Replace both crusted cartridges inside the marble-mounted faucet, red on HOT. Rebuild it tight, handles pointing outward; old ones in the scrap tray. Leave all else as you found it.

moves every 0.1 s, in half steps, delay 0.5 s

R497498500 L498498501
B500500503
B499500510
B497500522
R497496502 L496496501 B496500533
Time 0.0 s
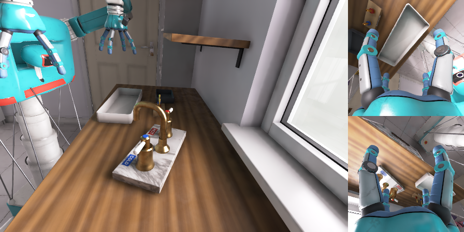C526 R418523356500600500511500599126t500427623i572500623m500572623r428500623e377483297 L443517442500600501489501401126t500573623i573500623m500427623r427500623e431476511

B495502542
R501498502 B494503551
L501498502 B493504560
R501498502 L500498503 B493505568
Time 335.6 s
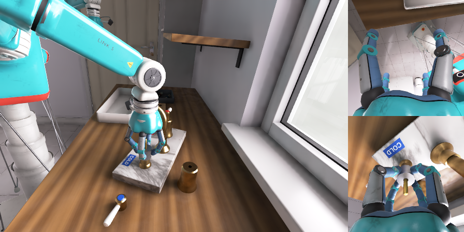C526 R488573348500600500599500487029t500479622i521500622m500521622r479500622e431484319 L394517506500600500567501425126t500573623i573500623m500427623r427500623e334476542

Rt500499500i501500500m500501500r499500500
Rt500498500i502500500m500502500r498500500
Rt500498500i503500500m500503500r498500500
Rt500497500i503500500m500504500r497500500
Rt500490500i510500500m500510500r490500500
hold
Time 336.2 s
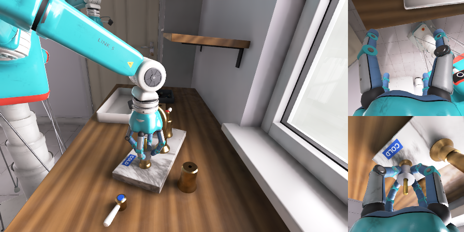C526 R488573348500600500598500482032t500477622i522500623m500522622r477500623e431484319 L394517506500600500567501425126t500573623i573500623m500427623r427500623e334476542

Rt500494501m500508501
Ri504500501
hold
hold
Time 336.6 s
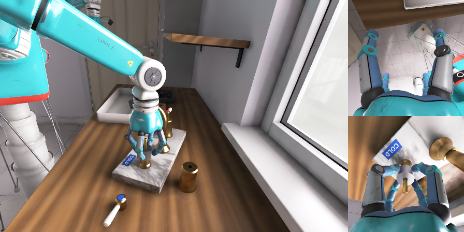C526 R488573348500600500598500480041t500472622i526500623m500526622r473500623e431484319 L394517506500600500567501425126t500573623i573500623m500427623r427500623e334476542

R499496498t500496500i505500500m500505500r496500500
R499484498
R499468498t500496500e487502490
R497456500
R497448500
R499442498
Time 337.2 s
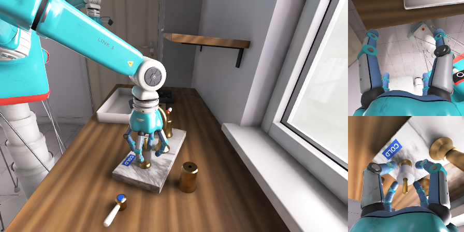C526 R488573348500600500598500480055t500466623i534500623m500534623r466500623e431484319 L394517506500600500567501425126t500573623i573500623m500427623r427500623e334476542

R502442499500498500500
R516450495500488500500
R534460488500478500500
R547486486500470500500
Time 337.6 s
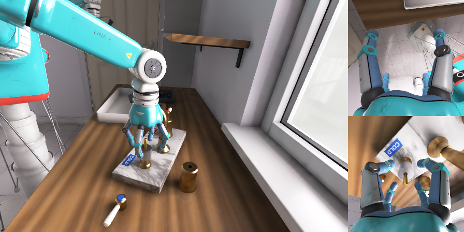C526 R488567348500600500598500480063t500462623i539500623m500538623r462500623e428484317 L394517506500600500567501425126t500573623i573500623m500427623r427500623e334476542

R553510483500466500500
R556522481500464500500
R556524481500464500500
R555524482499464498500
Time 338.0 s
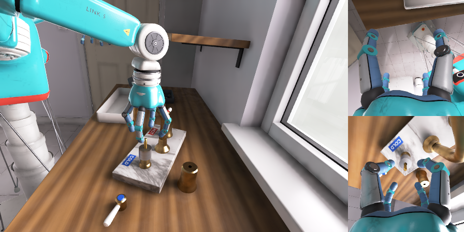C526 R490555347500600500599500484064t500461623i539500623m500539623r462500623e426483316 L394517506500600500567501425126t500573623i573500623m500427623r427500623e334476542

R555524482499464498500
R553526483499464498500
R549530484500466500500
R536530487500476500500
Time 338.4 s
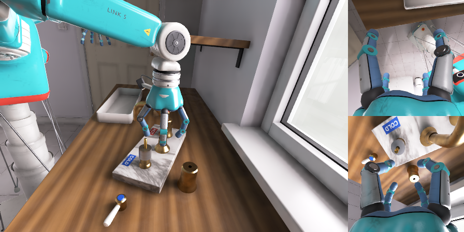C526 R501556344500600500600500509064t500461623i539500623m500539623r462500623e434485321 L394517506500600500567501425126t500573623i573500623m500427623r427500623e334476542

R521528491499486498500
R508516497
R502502499500498500500
hold
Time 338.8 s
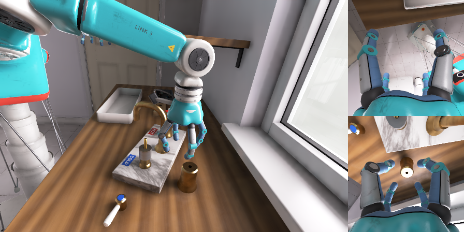C526 R514562340500600500593500536064t500461623i539500623m500539623r462500623e444489329 L394517506500600500567501425126t500573623i573500623m500427623r427500623e334476542

hold
R499516498
R498536497
R498544497
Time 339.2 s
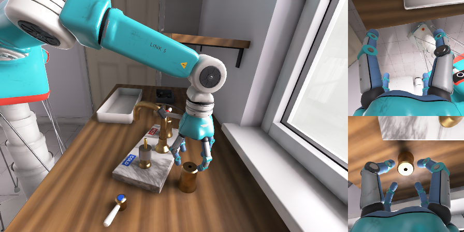C526 R519568339500600500588500547064t500461623i539500623m500539623r462500623e450493335 L394517506500600500567501425126t500573623i573500623m500427623r427500623e334476542

R499538498t500504500i496500500m500496500r504500500
R499522498t500505500i495500500m500495500
Rt500505500i495500500r504500500
R498500501t500505500i495500500m500495500r504500500
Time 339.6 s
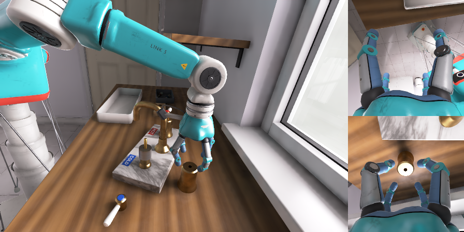C526 R519569338500600500588500548064t500461623i539500623m500539623r462500623e450494335 L394517506500600500567501425126t500573623i573500623m500427623r427500623e334476542

Rt500505500i494500500m500495500r504500500
Rt500505500m500495500r504500500
Rt500505500i494500500m500495500r504500500
R499496498t500505500i494500500m500495500r504500501
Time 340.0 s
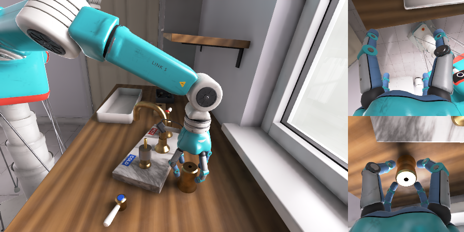C526 R519578338500600500588500547059t500464623i537500623m500536623r464500623e451497336 L395517506500600500567501425126t500573623i573500623m500427623r427500623e334476542

Rt500505500i494500500m500495500r504500501
Rt500500499i497500500m500500499r505500500
Rt500507498i491500497m500491497r509500497
R500494500t500514494i481500491m500481492r518500492
